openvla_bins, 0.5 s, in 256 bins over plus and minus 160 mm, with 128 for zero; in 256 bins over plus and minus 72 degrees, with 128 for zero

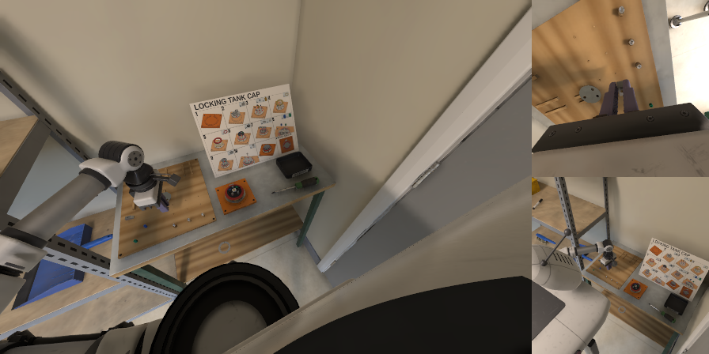R -334 96 583, 0 65 76, 27 73 -62, 10. Base. Camera 1388, 0 -65 -76

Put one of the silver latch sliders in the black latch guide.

215 99 153 128 123 123 0 128 128 128
